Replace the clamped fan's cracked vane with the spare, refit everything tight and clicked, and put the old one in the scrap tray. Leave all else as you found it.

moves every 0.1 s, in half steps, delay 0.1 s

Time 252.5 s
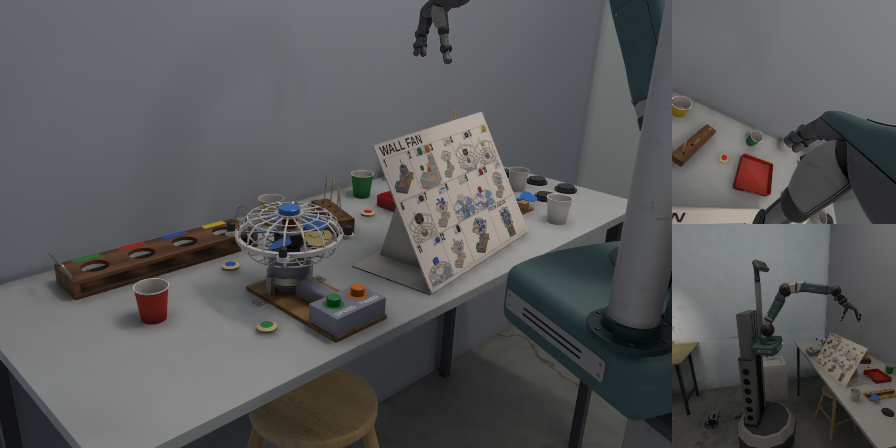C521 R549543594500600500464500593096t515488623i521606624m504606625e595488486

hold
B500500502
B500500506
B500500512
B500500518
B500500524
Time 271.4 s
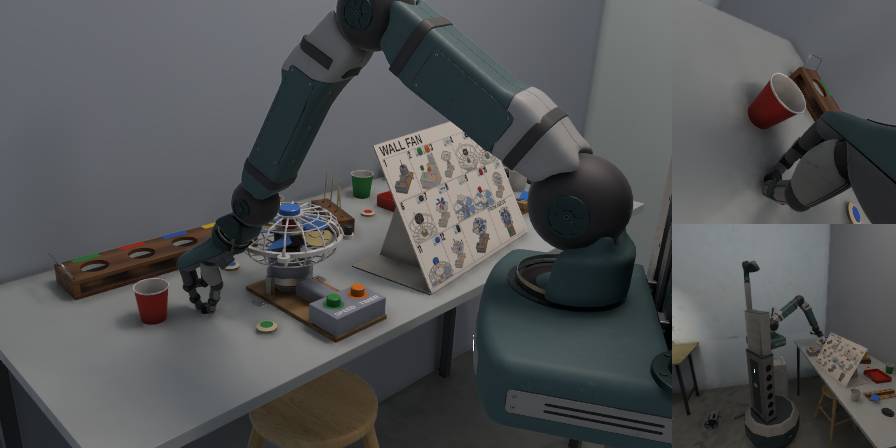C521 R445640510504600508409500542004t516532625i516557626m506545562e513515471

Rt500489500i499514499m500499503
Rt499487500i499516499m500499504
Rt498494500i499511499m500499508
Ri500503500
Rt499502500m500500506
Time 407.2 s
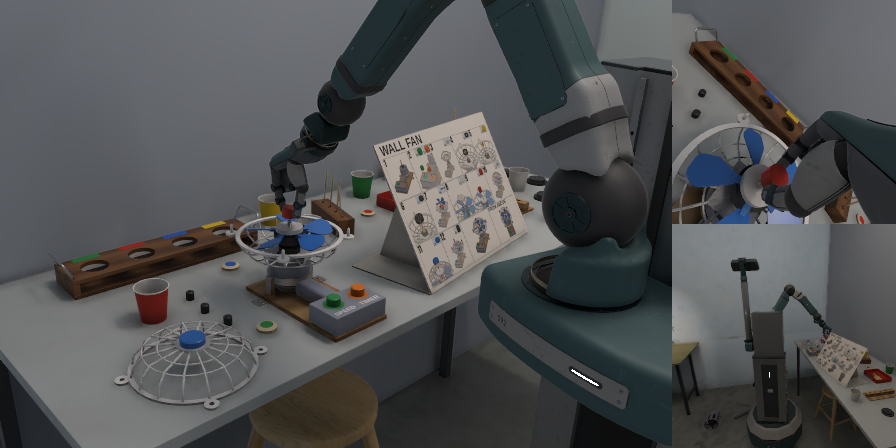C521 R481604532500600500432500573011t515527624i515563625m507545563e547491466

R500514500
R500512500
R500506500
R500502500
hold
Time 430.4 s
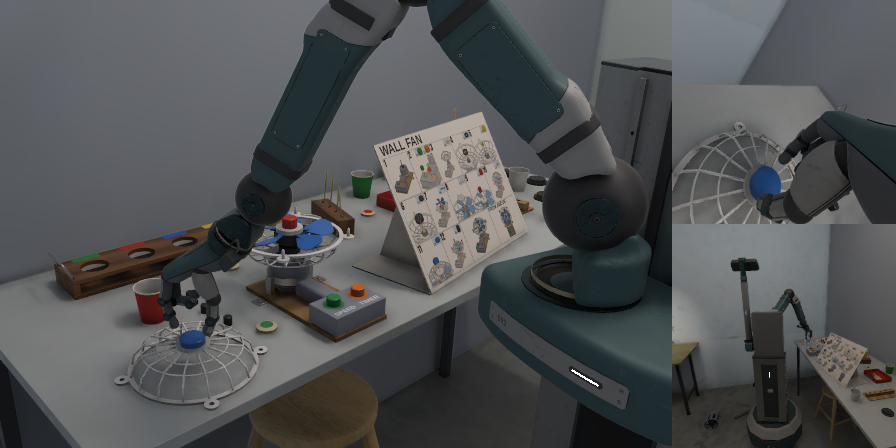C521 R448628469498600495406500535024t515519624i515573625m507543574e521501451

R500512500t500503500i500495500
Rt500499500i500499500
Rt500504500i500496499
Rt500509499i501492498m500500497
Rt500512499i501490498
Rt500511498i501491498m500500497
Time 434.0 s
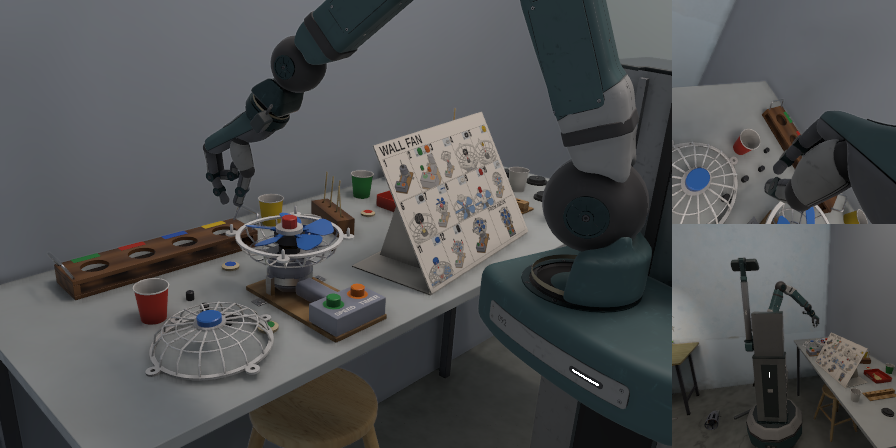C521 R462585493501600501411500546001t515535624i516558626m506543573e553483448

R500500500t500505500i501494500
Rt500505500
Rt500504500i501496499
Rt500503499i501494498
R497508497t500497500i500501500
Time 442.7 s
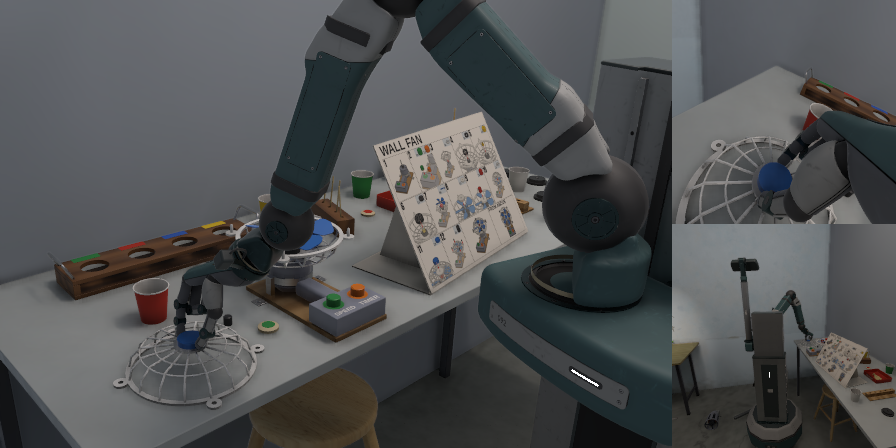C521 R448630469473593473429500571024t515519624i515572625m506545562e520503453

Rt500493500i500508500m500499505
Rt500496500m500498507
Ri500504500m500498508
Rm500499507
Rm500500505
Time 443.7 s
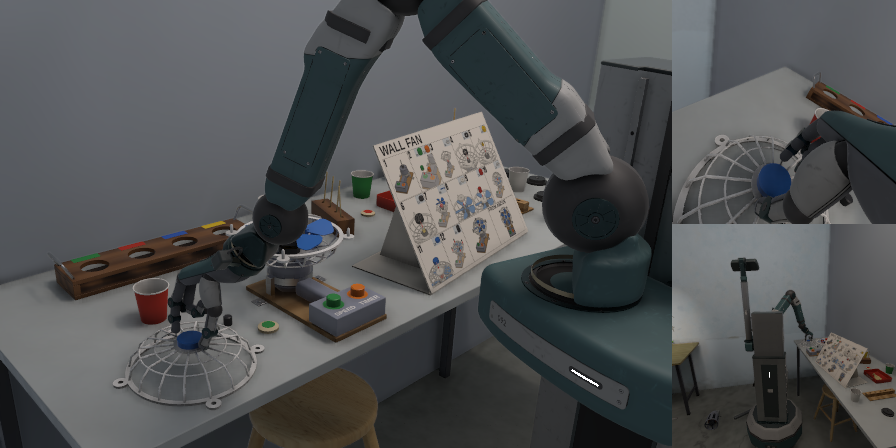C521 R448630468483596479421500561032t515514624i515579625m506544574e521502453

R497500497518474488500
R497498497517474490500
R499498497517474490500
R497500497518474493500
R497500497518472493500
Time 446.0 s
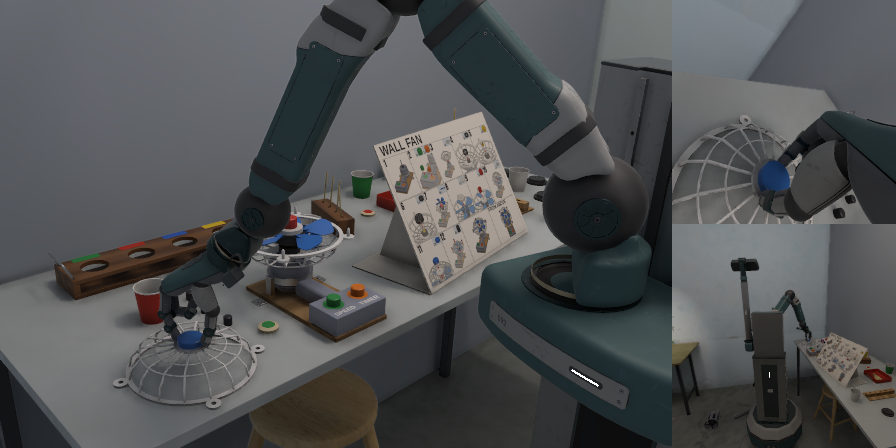C521 R448630468499600500404499528020t515522624i515570625m506544571e520502451

Rt503526492m500500497
R500494500m500500497
R500486500
R500474500m500500497
R500468500
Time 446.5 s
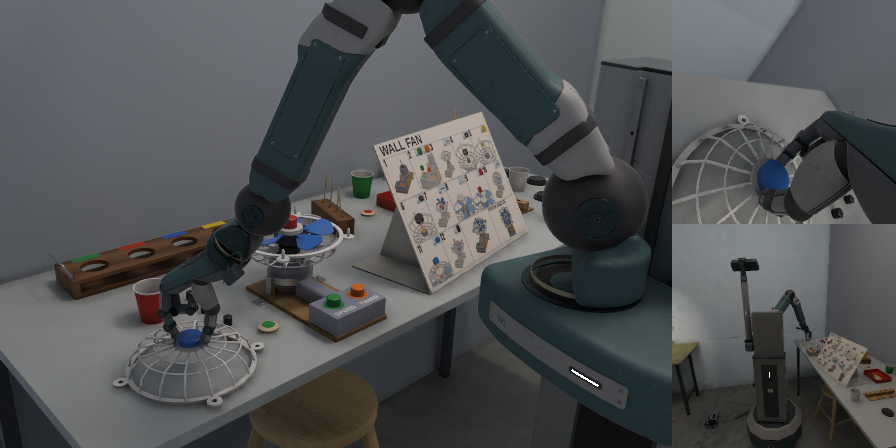C521 R448628468499600500404499528019t515523624i517570626m506544566e522500450

R500476500i502474491m500500497
hold
hold
Rm500501499
hold
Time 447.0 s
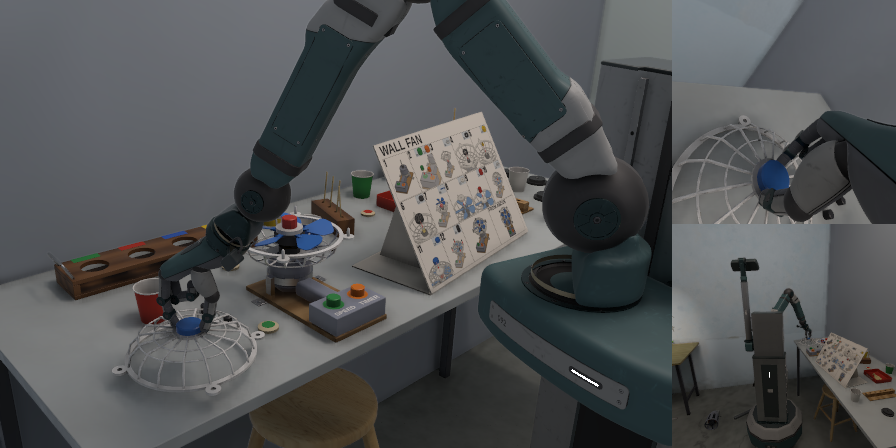C521 R448625468499600500404499528019t515523624i516570626m506544563e524499450

R500498500
R500484500
R501464503
R504442506
R504424506500502500500
R503412508
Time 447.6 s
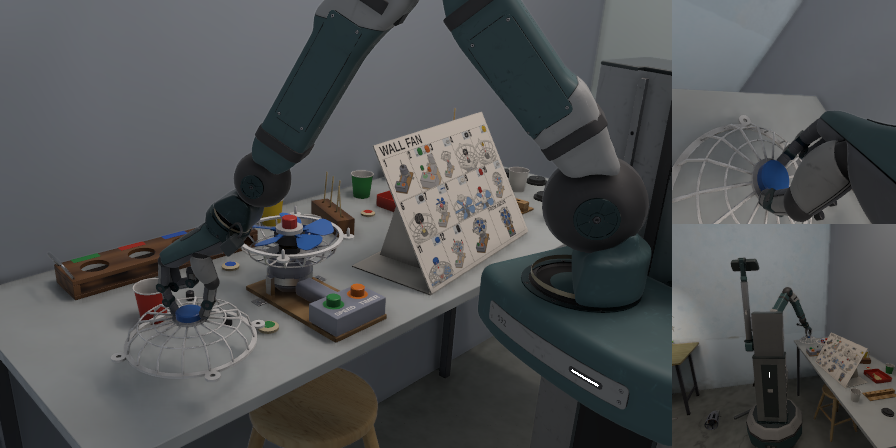C521 R449615469499600500404499528020t515523624i516570626m506545563e532493448

R504408511500502500500
R508410517500504500500
R514416528500506500500
R525436548501510498500
R536458568501516498500
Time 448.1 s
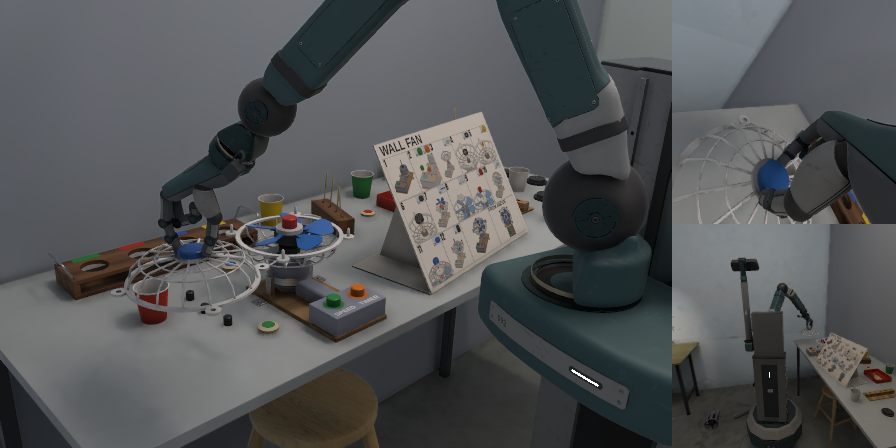C521 R451592474499600501405499533020t515523624i516570626m506545563e547485445

R539480580500520500500t504525492
R541494586500520500500
R545500587501520498500
R547500588501520498500
R547500588501520498500
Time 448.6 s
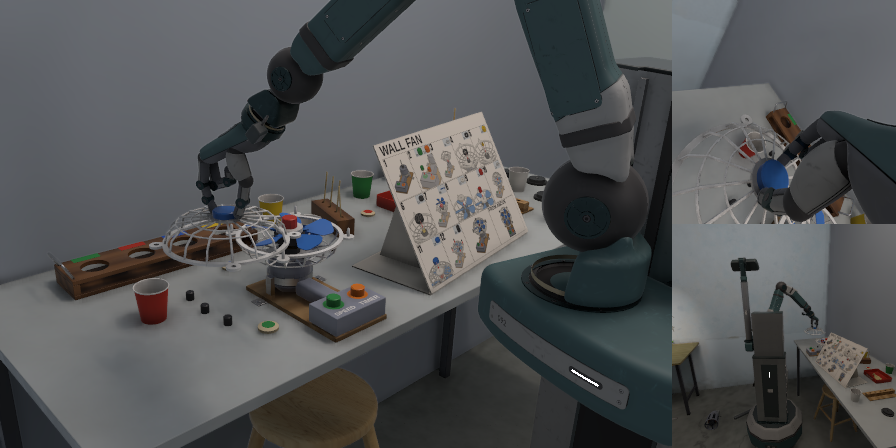C521 R461588493500600500412499547020t517523624i516570626m506545563e551484448

R547500588501520498500
R545500587503520499500t501525493
R545500587503518499500
R545502587501518498500
R543506582500518500500
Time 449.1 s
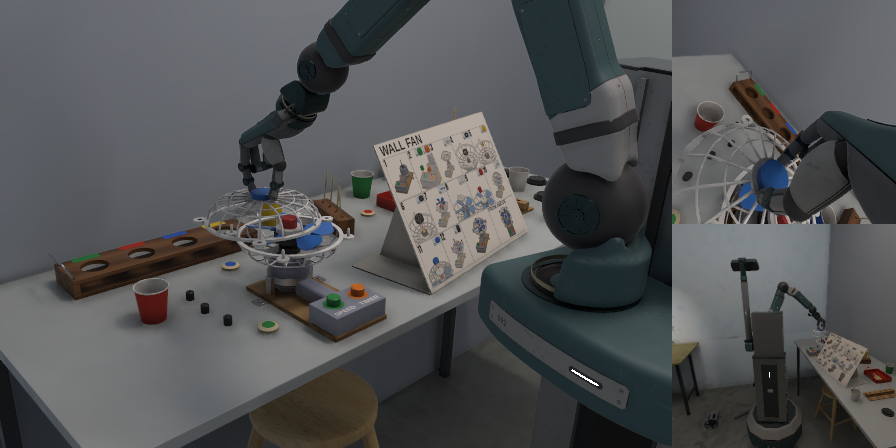C521 R474588518501600501423500564020t518522624i516570625m506545563e553485456

R537520566502514501500
R528534547502510501500
R517536527
R507530514
R503518503
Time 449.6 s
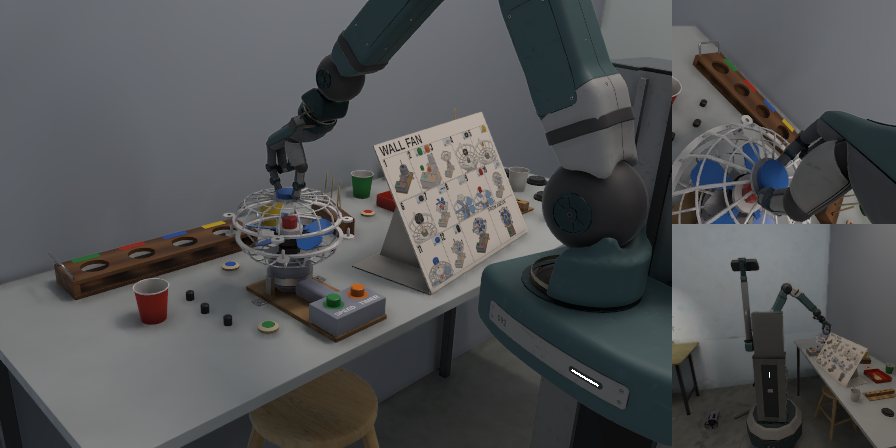C521 R481595531501600501430500571020t517522624i516570625m506545563e550488462

R502506501500500500500
hold
Rt500526493
hold
hold
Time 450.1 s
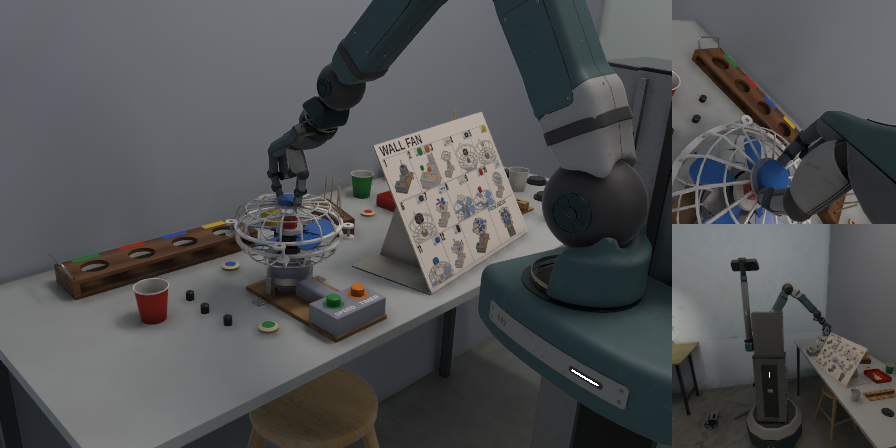C521 R481597531501600501430500572020t517522624i516570625m506545563e550488463

R501498498505494498500
R499498497508488497500
R499500497505492498500
R500504500
R500508500
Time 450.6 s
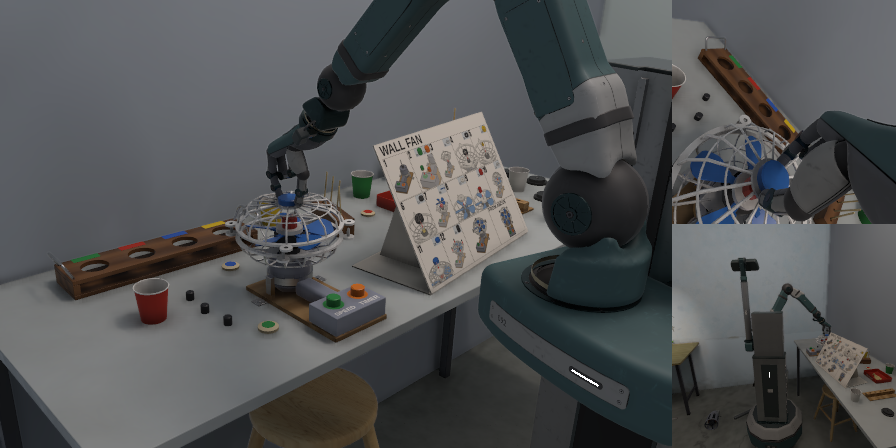C521 R481597531502600505426498568020t515522624i516570625m506545563e550488463

R500510500
R500510500
R500500500
hold
hold
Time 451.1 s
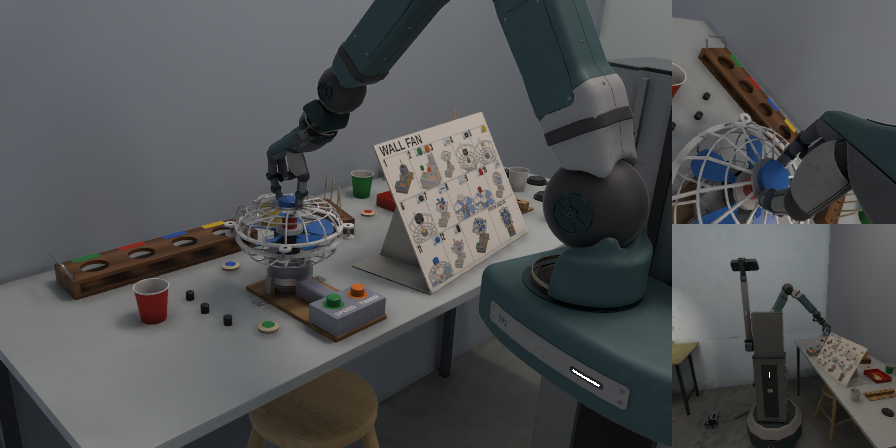C521 R481598531502600505426498568020t515522624i516570625m506545563e549488463

hold
hold
hold
R500498500
R500494500
R500494500499502502500
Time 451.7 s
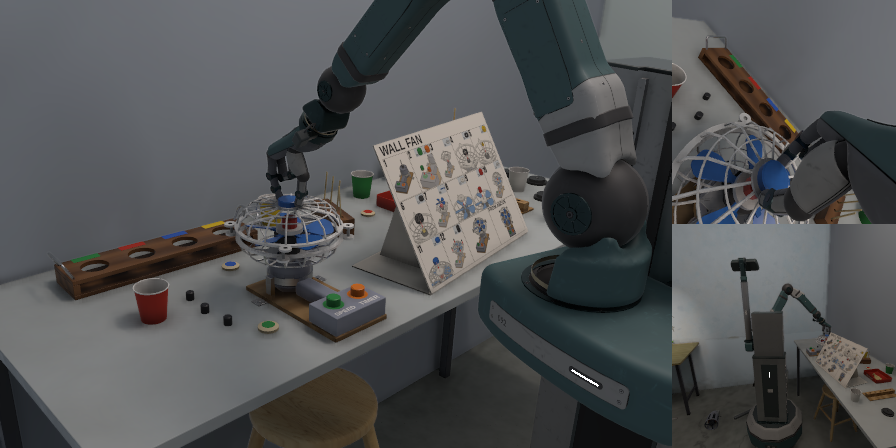C521 R481597531502600505426498568020t515522624i516570625m506545563e550488463

R502496501499504502500
R504498502499504502500
R503498503497504501500
R501498503497506501500t503526492
R501498503499504502500
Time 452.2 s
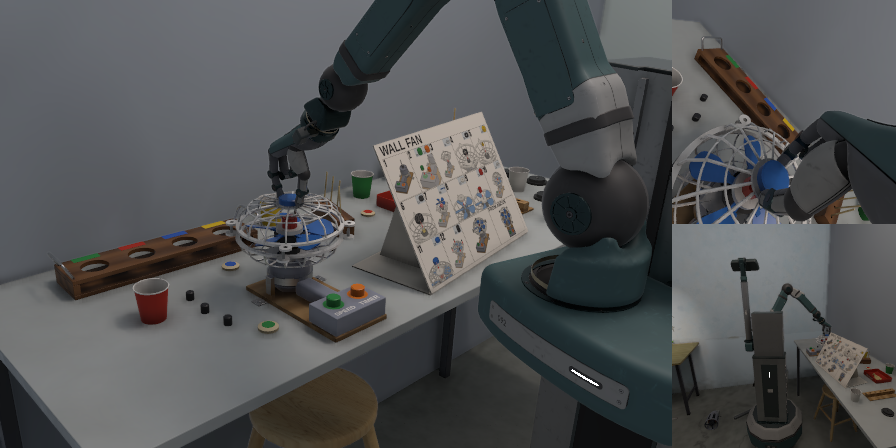C521 R481597531501600503429498570020t515522624i516570625m506545563e550488463

R502498501499502502500
hold
hold
R500500500
hold
R499502497
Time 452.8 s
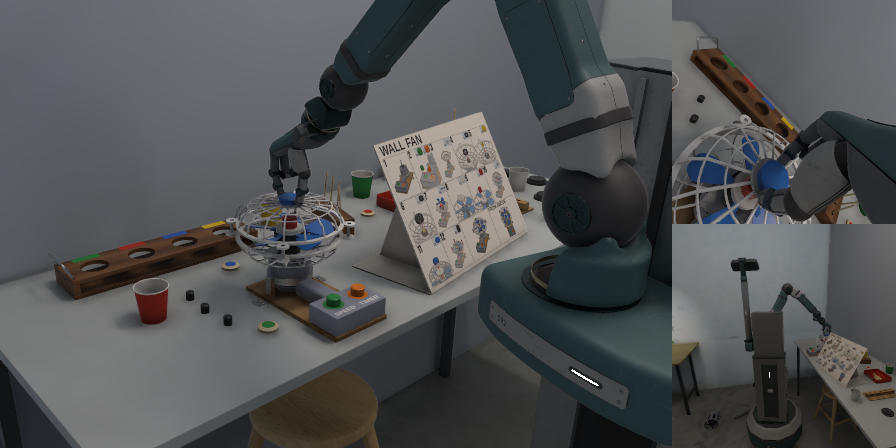C521 R482597532500600503430498571020t516522624i516570625m506545563e550488463

R497504497502498501500
R498506499
R500508500
R500510500
R500512500
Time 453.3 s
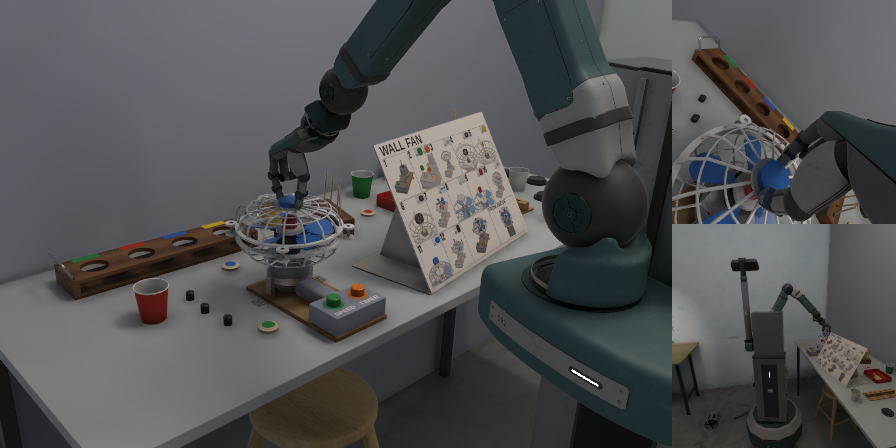C521 R481598531500600504429497571020t516522624i516570625m506545563e549489463

R500512500
R500510500
R500510500
hold
hold
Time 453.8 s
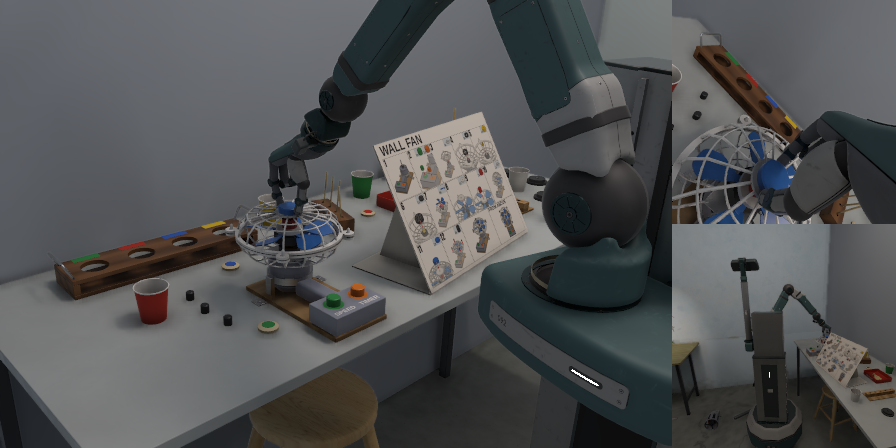C521 R481602531500600504429497571020t516522624i516570625m506545563e548489465

hold
R501500498t501516497i501484496
Rt500503500i500497500
R500500500t500498500i500502500
Rt500497500i501504500
Rt500493500i501507500m500500502
Rt500492500i500508500m500499506
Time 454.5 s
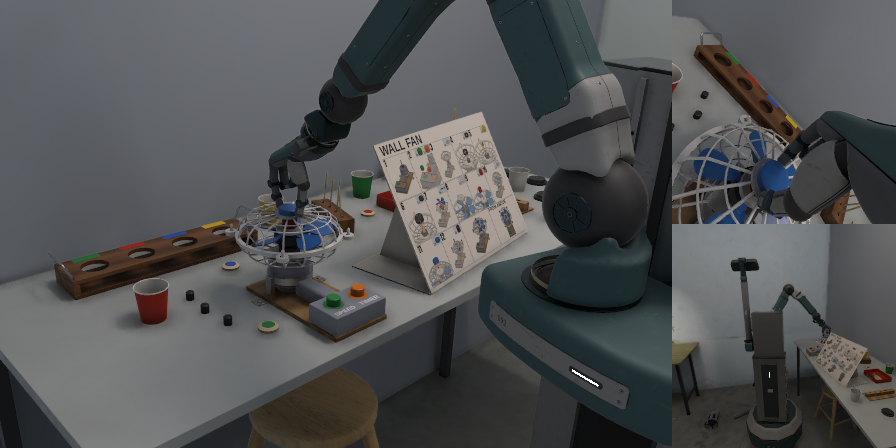C521 R481602531500600504429497571024t516519625i516573626m506545563e548489465

Rt499495500i499505500m500498507
Rm500499508
Rm500500506
Rt500501500
R500494500m500500502
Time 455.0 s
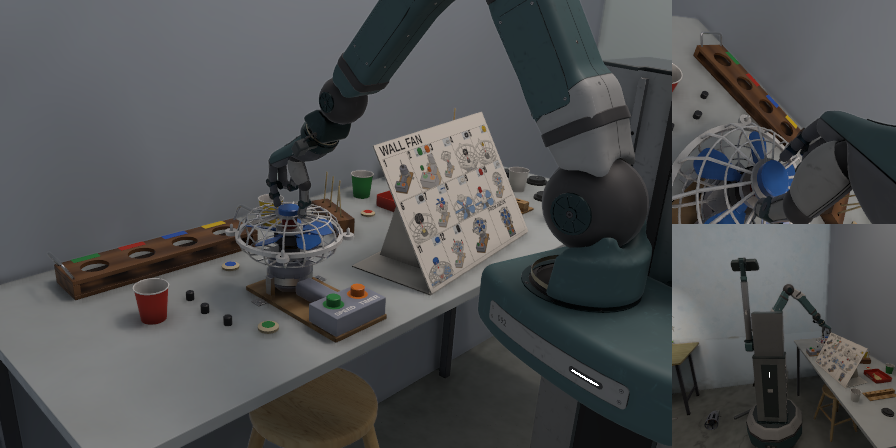C521 R481602531500600504429497571033t515513625i515579626m506543572e548489465

R500478500m500500501
R494462499500498500500
R475456498498496499500
R450468496497494501500
R422494494497492503500
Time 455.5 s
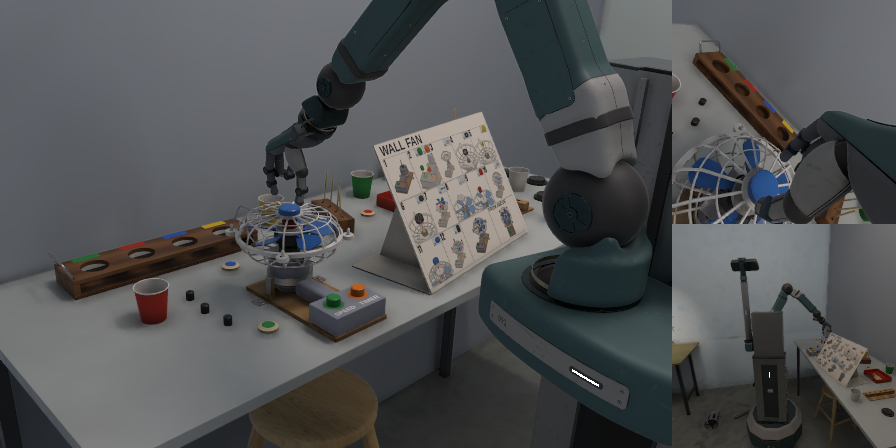C521 R477594531500600503428498569032t515514625i515579626m506543574e549488462

R405516492497492503500
R397530490497492503500
R398538489497492503500
R402542490497492503500
R404546491497494503500
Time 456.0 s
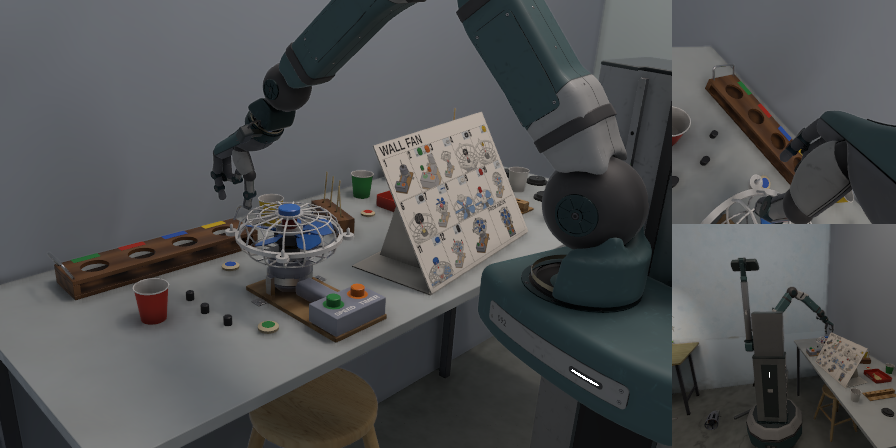C521 R452600529499600499423499564032t515514625i515579626m506543574e532499469

R404550489497496503500
R409556489497496503500
R417566490498496504500
R431576492498496504500
R450582496
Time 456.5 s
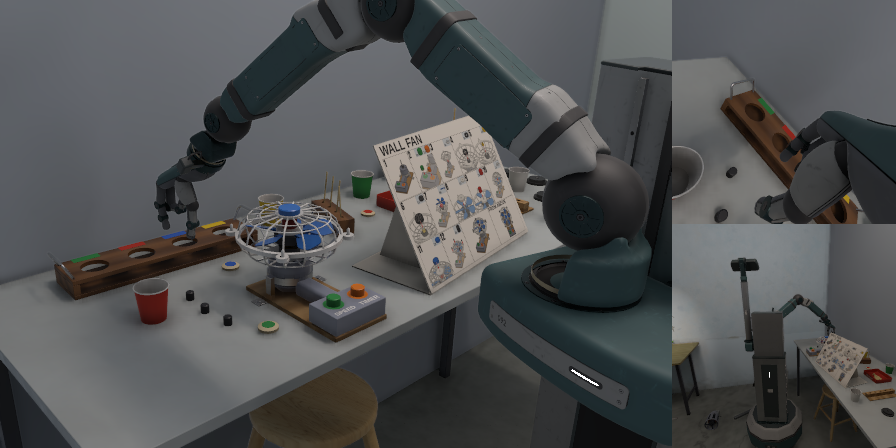C521 R428615527497600496420500560032t515514625i515579626m506543574e516518474

R468578497
R484566497
R494546498
R501522498
hold
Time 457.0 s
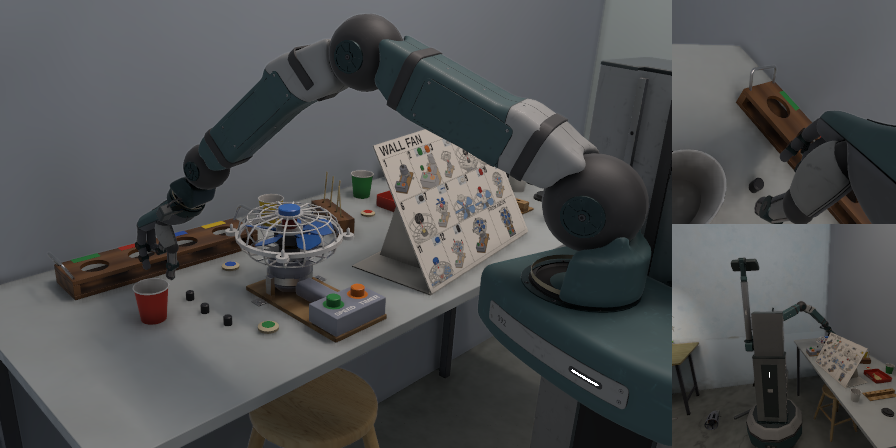C521 R422632526496600495420500560032t515514625i515579626m506543574e510529476

R500500500500500500500
hold
hold
R498510499t500505500i500495500
R497520497
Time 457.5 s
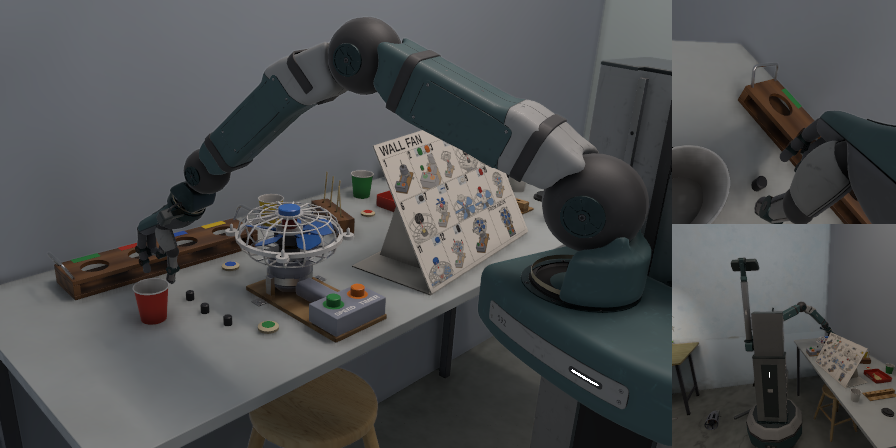C521 R422633526496600495420500560032t515514625i515579626m506543574e510530476

R495524496t500505500i500494500
R497524497t500504500i500494500
R498520499t500504500i500494500
R498518499t500504500i500494500
R498512499t500505500i500493500
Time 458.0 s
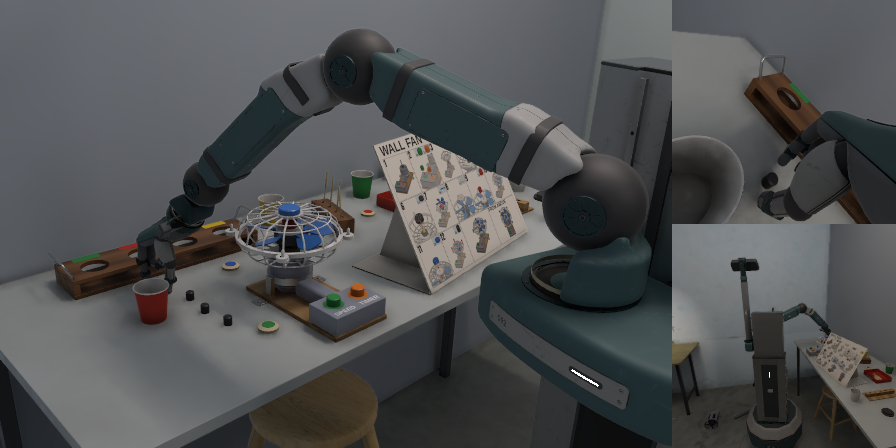C521 R421639525496600495420500560020t515521625i515570626m506543574e508534477

R500504500t500505500i500493500
Rt500505500i500493500
Rt500505500i501493500
Rt500505500i501493500
Rt500505500i501493500
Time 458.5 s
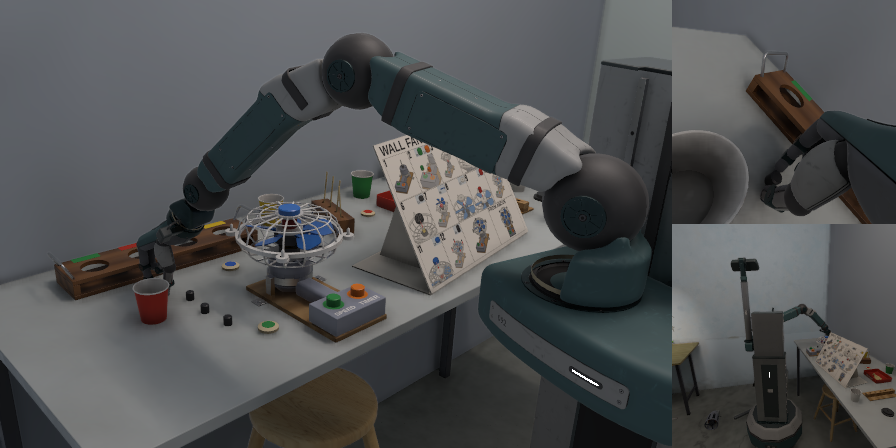C521 R421640525496600495420500560009t516528625i516560626m506543574e508534477

Rt500505500i501493500
Rt500502499i500496499
Rt500507498i501492497m500500499
Rt501512496i502488495m500500497
Rt501515495i502487494
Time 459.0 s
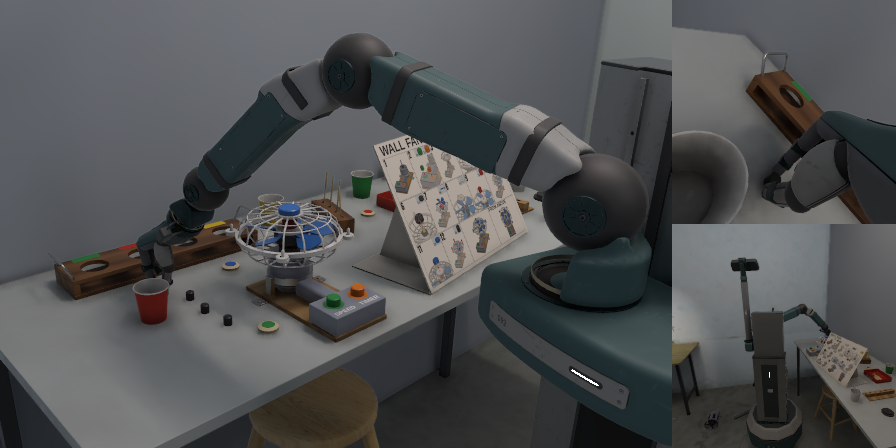C521 R421640525496600495420500560004t515530625i516555626m506543573e508534477

Rm500500497
Rt501514496i502486495m500500497
Rm500500497
R500498500m500500497
R500482500
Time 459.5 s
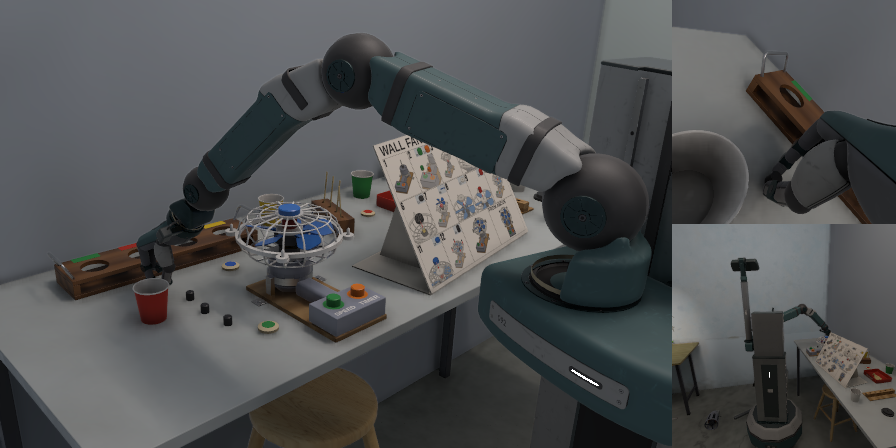C521 R421640525496600495420500560003t516532624i516555626m506544569e508534477

R503464499m500500497
R513442501
R524424506500502500500
R539416510500504500500m500500497
R552414511500506500500
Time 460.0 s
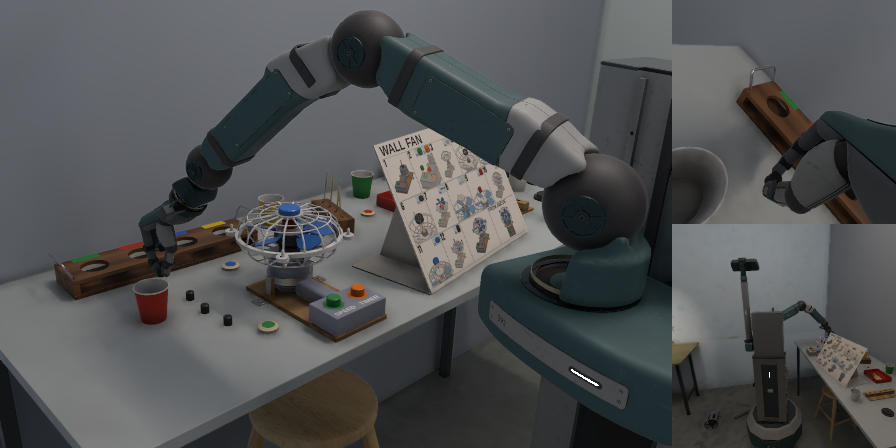C521 R425626526496600495420499561003t516531624i516555626m507544565e514521475

R558416512500506500500
R560420513499508497500m500501499
R563422516499508497500
R565426517498508499500
R567438516500510500500
